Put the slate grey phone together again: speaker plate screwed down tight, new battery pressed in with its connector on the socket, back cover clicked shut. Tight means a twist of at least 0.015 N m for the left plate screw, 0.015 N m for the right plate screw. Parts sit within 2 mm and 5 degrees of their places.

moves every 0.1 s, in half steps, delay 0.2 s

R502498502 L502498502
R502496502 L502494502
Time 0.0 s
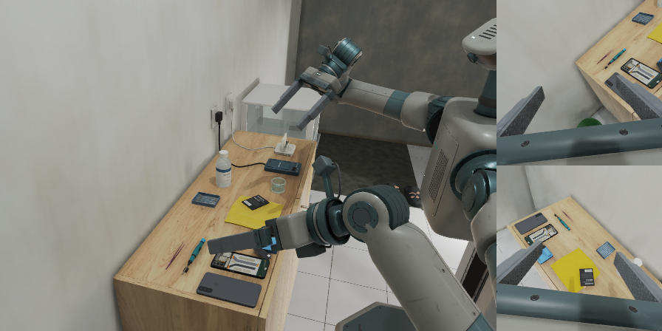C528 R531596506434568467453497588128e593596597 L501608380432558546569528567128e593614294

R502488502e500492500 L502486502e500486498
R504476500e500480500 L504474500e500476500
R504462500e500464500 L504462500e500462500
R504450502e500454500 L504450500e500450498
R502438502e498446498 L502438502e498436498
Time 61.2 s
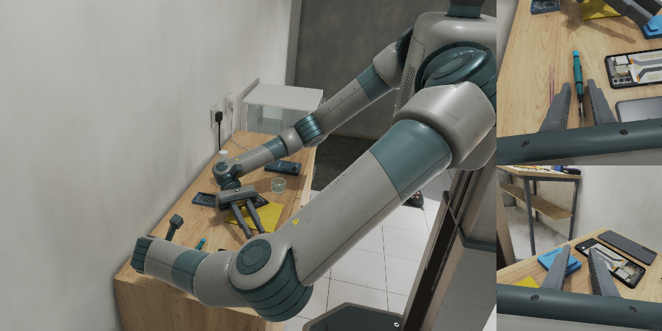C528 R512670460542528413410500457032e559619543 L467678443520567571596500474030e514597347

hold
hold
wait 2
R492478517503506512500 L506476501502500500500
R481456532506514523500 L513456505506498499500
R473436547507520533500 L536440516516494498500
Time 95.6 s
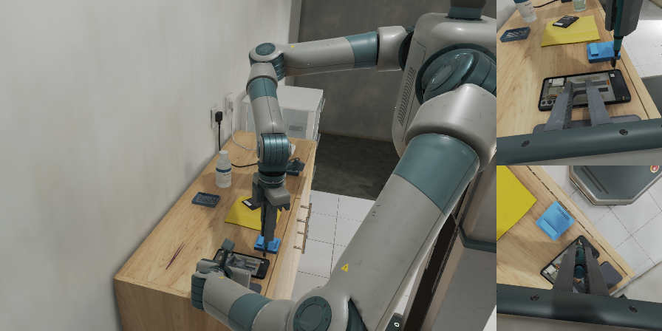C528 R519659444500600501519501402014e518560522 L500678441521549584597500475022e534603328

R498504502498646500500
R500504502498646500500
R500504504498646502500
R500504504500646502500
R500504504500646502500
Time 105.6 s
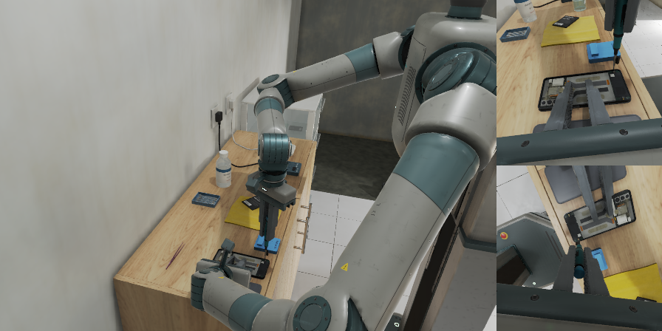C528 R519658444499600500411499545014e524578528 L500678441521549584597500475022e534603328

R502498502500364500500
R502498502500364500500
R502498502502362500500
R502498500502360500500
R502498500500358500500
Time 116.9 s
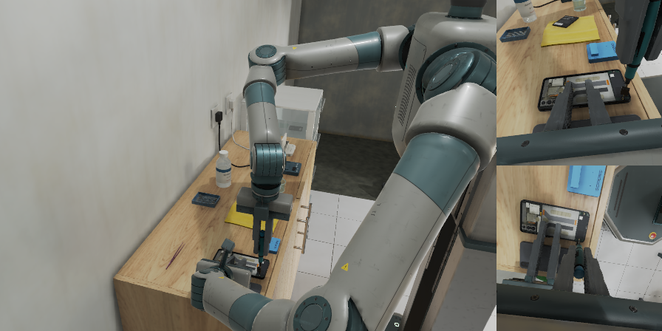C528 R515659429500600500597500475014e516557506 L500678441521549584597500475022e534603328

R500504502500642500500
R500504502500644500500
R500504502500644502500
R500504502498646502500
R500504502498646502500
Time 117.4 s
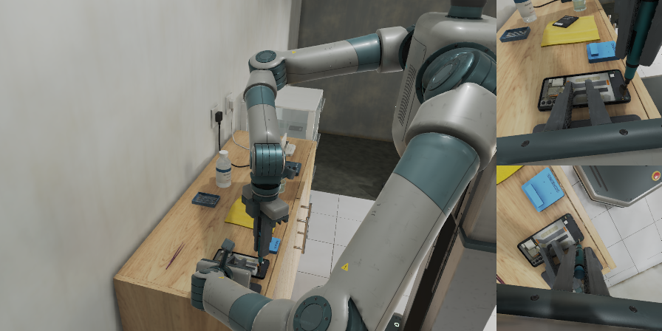C528 R515659429500600501530501404014e517562508 L500678441521549584597500475022e534603328

R500504504498646502500
R500504502498646500500
R500504502498646500500e515550513
R500504504498646500500
R500504504498644502500
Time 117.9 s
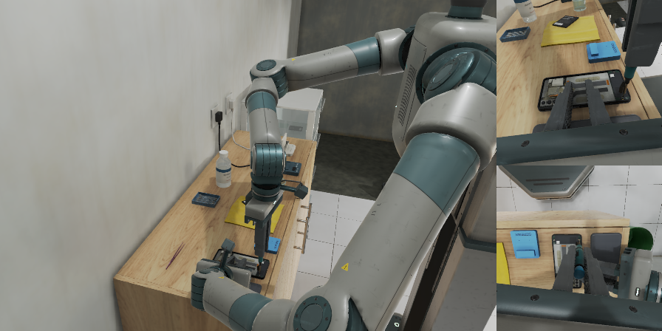C528 R514659429500600500432500427014e519570511 L500678441521549584597500475022e534603328

R500504504498644502500
R500504504500646500500
R500504504500646500500
R500504504500646500500
R502504504500646502500
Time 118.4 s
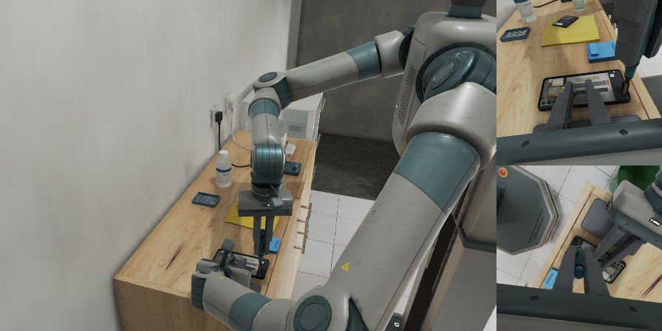C528 R514659429500600500401500512014e523580513 L500678441521549584597500475022e534603328

R502504504500646500500
R502504504500646500500
R502504504500646500500
R502504502500646500500e535564492
R502504502500646500500
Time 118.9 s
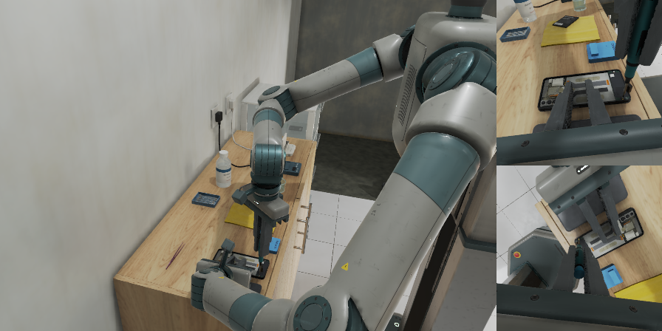C528 R514659429500600500460500592014e528590513 L500678441521549584597500475022e534603328

R502504502500646500500
R502504502500644500500
R502504502500644500500
R502504502498646500500
R502504502498638500500
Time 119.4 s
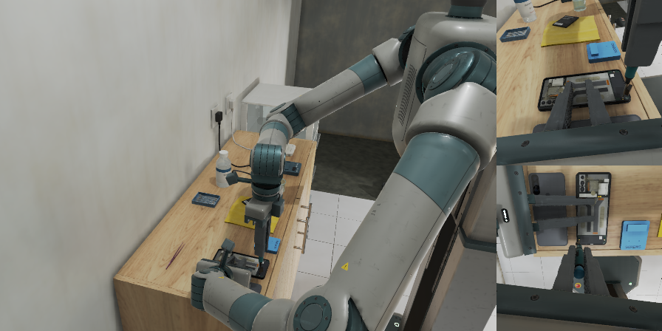C528 R514659429500600500559500580014e536603510 L500678441521549584597500475022e534603328

R502498502498600500500
R502494502500546500500e504504496
R502494502500474500500e473466513
R502494502500414500500
R500494504500378500500
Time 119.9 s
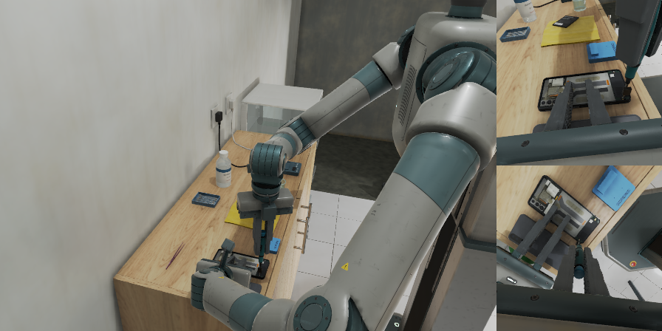C528 R515659429499600500598501522014e540608508 L500678441521549584597500475022e534603328

R502496504500362500500
R502496502500358500500
R502498502500356498500
R502498502502356498500
R502498502500356498500
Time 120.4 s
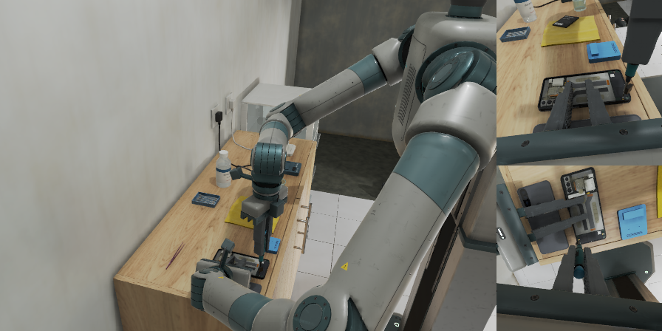C528 R515658429499600500535500594014e531595513 L500678441521549584597500475022e534603328

R502498500500358500500
R502498502500358500500
R500498502500362500500e482464500
R500498502500364500500
R502498502500364498500
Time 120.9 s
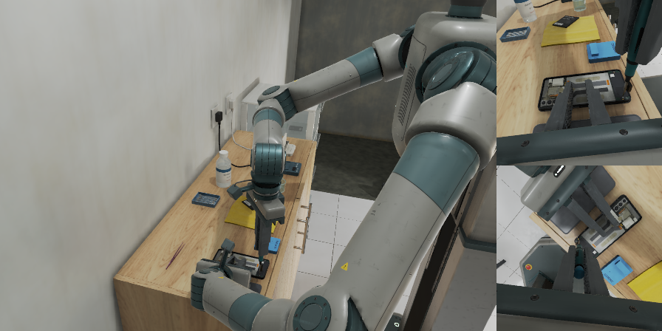C528 R515658429499600500445499584014e525584513 L500678441521549584597500475022e534603328

R500496500500362500500
R502498502500358500500
R502498502500358500500
R502498502502356500500
R502498500502356500500
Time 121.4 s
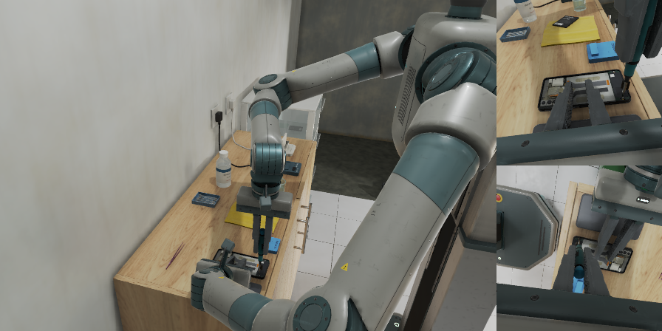C528 R514658429499600500401499488014e521575513 L500678441521549584597500475022e534603328

R502498500502356500500
R502498500500356500500
R502498502500356498500
R502496502500356498500
R502498502502356500500
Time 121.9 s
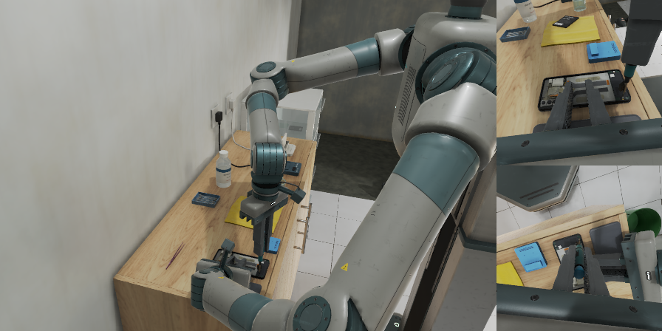C528 R514658429499600500461500408014e518566511 L500678441521549584597500475022e534603328

R502498500500356500500
R502498500500356500500
R502498502500358500500
R502498502502358500500
R502498502502360502500
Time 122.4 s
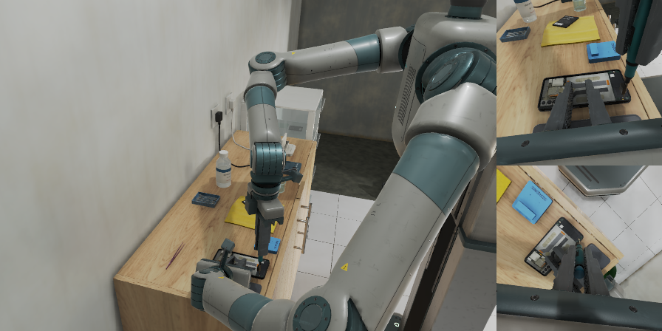C528 R515658429500600500560500420014e517560508 L500678441521549584597500475022e534603328

R502498502500394500500
R502498502500438500500
R502502502
R502508502
hold
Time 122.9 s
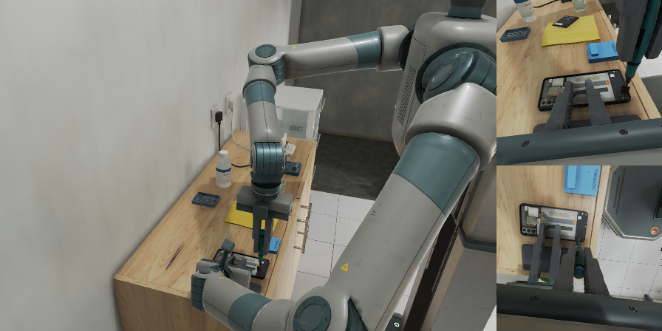C528 R515658429500600500597500474014e516556507 L500678441521549584597500475022e534603328

hold
R502504502
hold
hold
R502504502500546500500
R502504502498594500500
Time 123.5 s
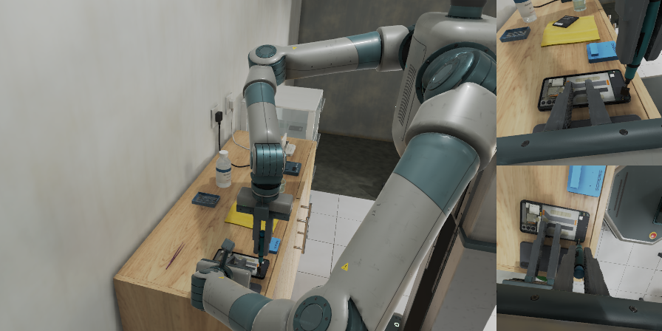C528 R515659429500600500597500475014e516556506 L500678441521549584597500475022e534603328

R500504502498630500500
R500504502498642500500
R500504502500644500500
R500504502500646500500
R500504502498646502500
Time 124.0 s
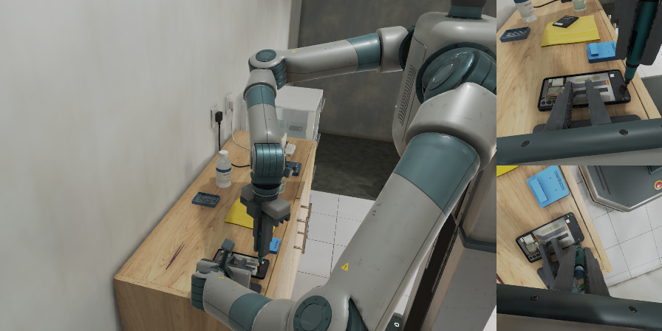C528 R515659429500600500549500413014e517561508 L500678441521549584597500475022e534603328

R500504502498646502500
R500504502498646502500
R500504502498646500500
R500504502498646500500
R500504504498646500500
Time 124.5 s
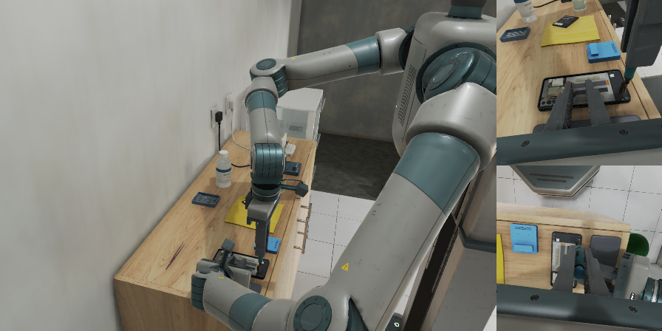C528 R515659429500600500440500420014e519568510 L500678441521549584597500475022e534603328

R500504504500646502500e519556510
R500504504500646502500
R500504504500646502500
R500504504498646500500
R502504504498648500500
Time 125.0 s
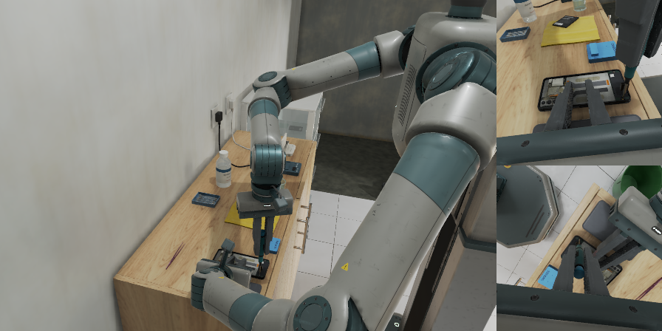C528 R514659429500600500400500501014e522578512 L500678441521549584597500475022e534603328

R502504504500648500500
R502504504500646500500
R502504504500646500500
R502504504500646500500
R502504504500646500500
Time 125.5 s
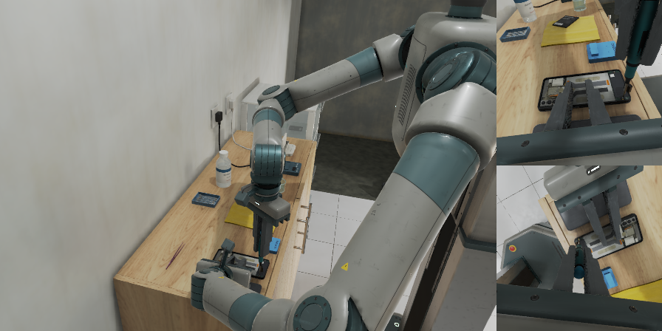C528 R514659429500600500451500587014e527589513 L500678441521549584597500475022e534603328

R502504502500646500500
R502504502500646500500
R502504502500646500500
R502504502500646500500
R502504502498646500500
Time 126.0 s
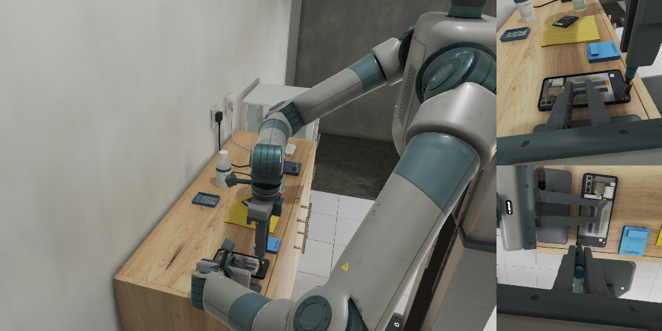C528 R514659429499600500559500580014e534600511 L500678441521549584597500475022e534603328

R502504502498640500500
R502498502498600500500
R502494502500548500500
R502494502500474500500e473468513
R502494502500416500500
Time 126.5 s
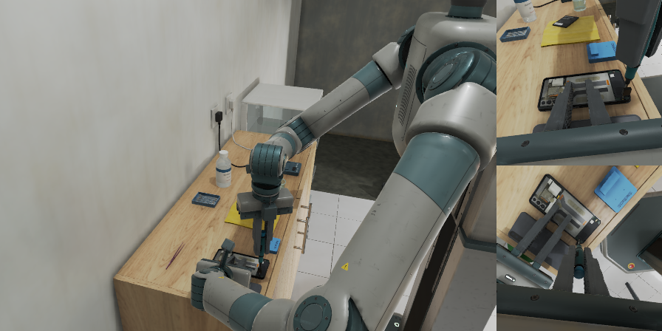C528 R514659429499600500598501521014e541610508 L500678441521549584597500475022e534603328

R500496504500376500500
R502496504500362498500
R502496504500358498500
R502498502500358500500
R502498502500356500500
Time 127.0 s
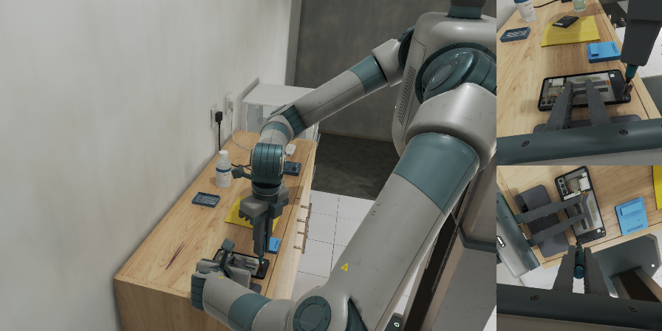C528 R515658429500600500545500589014e532598512 L500678441521549584597500475022e534603328

R502498502500356500500
R502496502500356500500
R502498502500358500500
R500498502500360500500e482460498
R500498502502364500500
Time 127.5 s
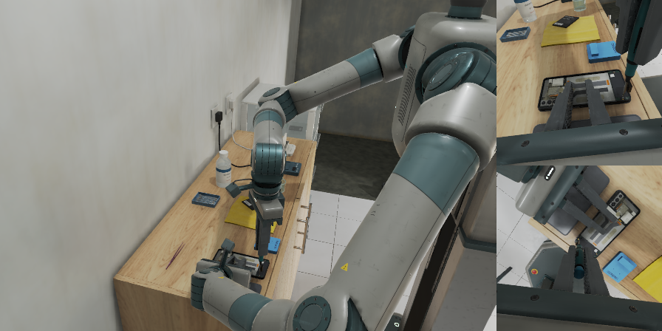C528 R515658429499600500454500589014e526586514 L500678441521549584597500475022e534603328

R502498502502364498500
R502498500500362500500
R502498502500358500500
R500498502500358500500
R500496502502356500500
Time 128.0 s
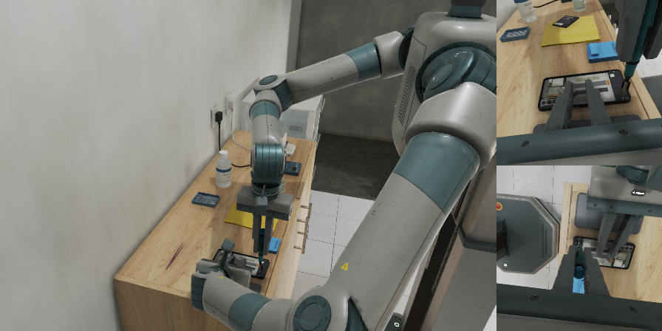C528 R514658429499600500400499498014e522577513 L500678441521549584597500475022e534603328

R502498500502356500500
R502498500502356498500
R502498500500356498500
R502498502500356498500
R502498502500356500500
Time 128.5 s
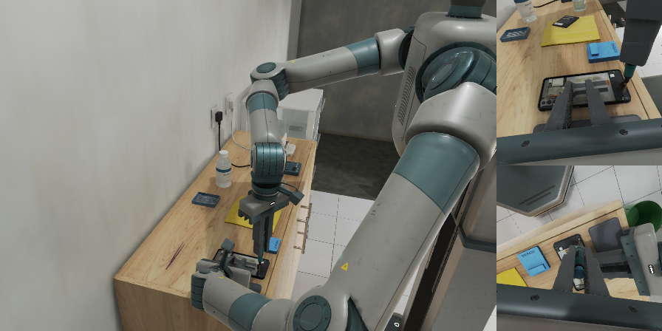C528 R514658429500600500451500413014e519568511 L500678441521549584597500475022e534603328

R502498502500358500500
R502498500502358500500
R502498500500356500500
R502498502500356500500
R502498502500356500500
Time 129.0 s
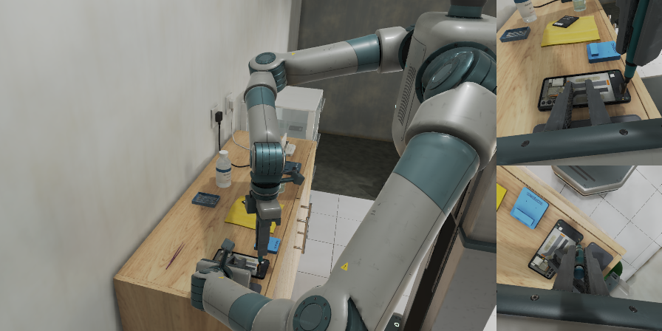C528 R514658429500600500542500409014e517561508 L500678441521549584597500475022e534603328

R502496502500360500500
R502498502500394500500
R502500502500440502500
R502504502500476502500
R502508502
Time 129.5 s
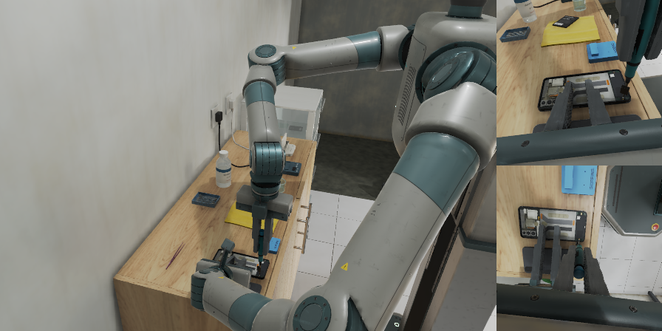C528 R514659429500600500597500474014e516556507 L500678441521549584597500475022e534603328

hold
hold
R504498502
R504494502
hold
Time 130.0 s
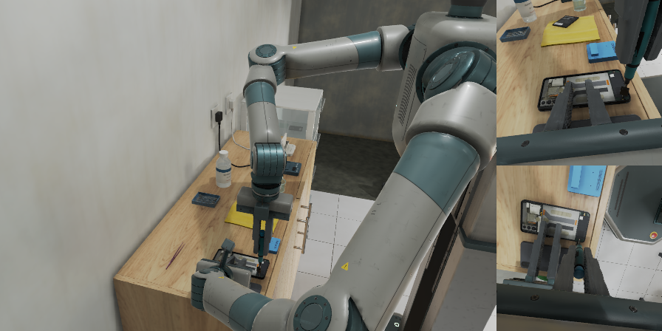C528 R514659429499600500597501476014e516556506 L500678441521549584597500475022e534603328

R502496500
R502502500
R502508500
hold
R502504502
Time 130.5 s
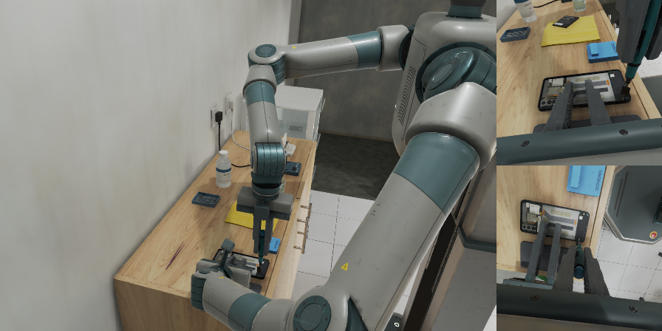C528 R515659429499600500597501475014e516556506 L500678441521549584597500475022e534603328

hold
hold
R502504502500546500500
R502504502500592500500
R502504502498630500500
R500504502498642500500
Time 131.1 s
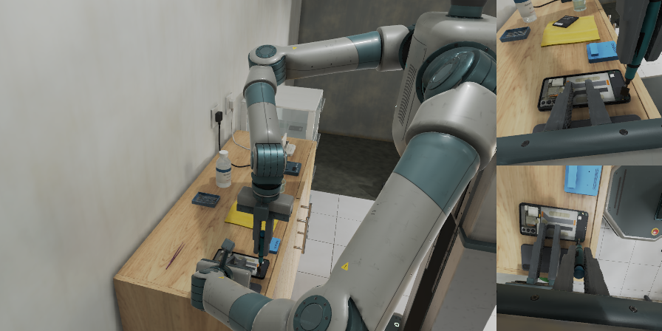C528 R515659429499600501590501456014e517557506 L500678441521549584597500475022e534603328

R500504502498644500500
R500504502498646500500
R500504502498646500500
R500504502498646500500
R500504502498646500500
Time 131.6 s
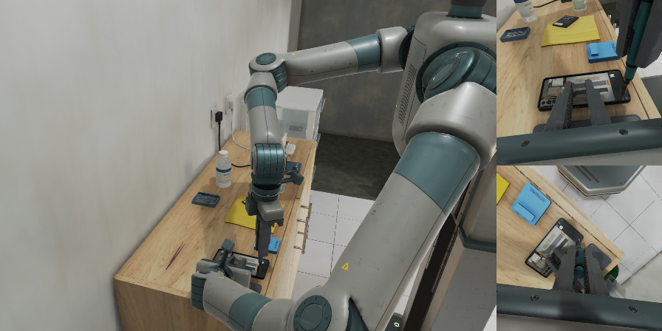C528 R515659429499600501509501400014e518564509 L500678441521549584597500475022e534603328

R500504504498646500500
R500504504498646500500
R500504504498646500500
R502504504500646500500
R502504504500646500500
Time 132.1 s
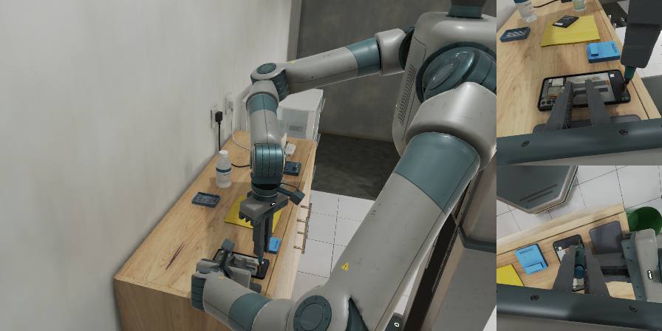C528 R514659429500600500418500442014e520571511 L500678441521549584597500475022e534603328

R502504504500646500500
R502504504500644500500e523558506
R502504504500644500500
R502504504500646500500
R502504504500646500500
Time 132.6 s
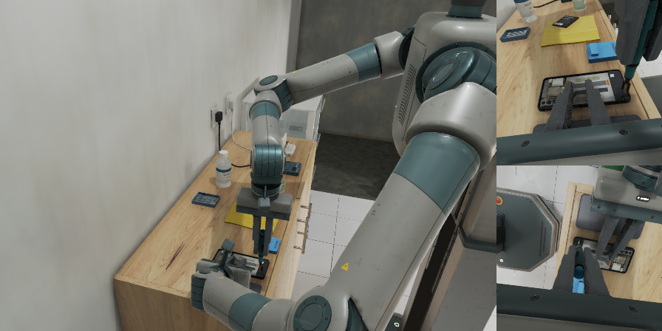C528 R514659429499600500414500551014e524582513 L500678441521549584597500475022e534603328

R502504504500646500500
R502504504500646500500
R502504504500646500500
R502504502500646500500
R502504502500646500500
